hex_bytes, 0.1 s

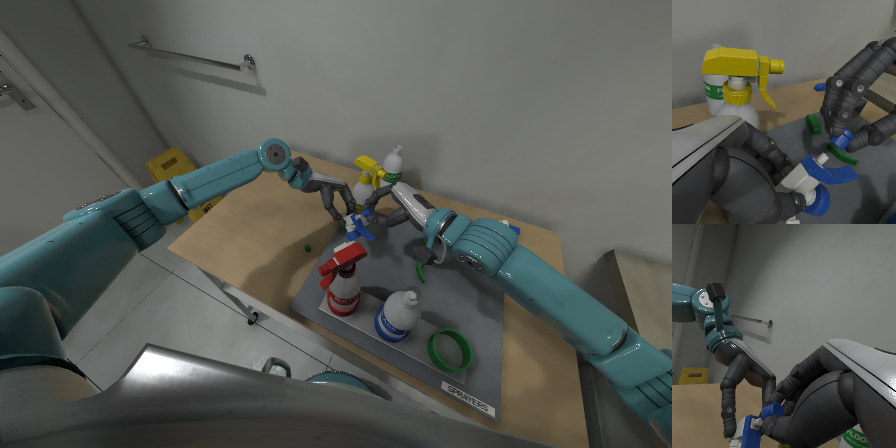R 77 371 330, -64 71 30, -14 -50 86, 9, tips 15 32 124, 20 57 126, 4 54 125. L 26 427 355, 42 66 -63, -69 -22 -69, 13, tips 15 -32 124, 21 -60 125, 4 -59 126. Base. Camera 1398, 0 78 62, 100 0 0

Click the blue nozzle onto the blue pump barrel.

800800800800800800FFF7FA7ED80680080D806800800800800800800800800800FF0800800800800800800800800800800800800
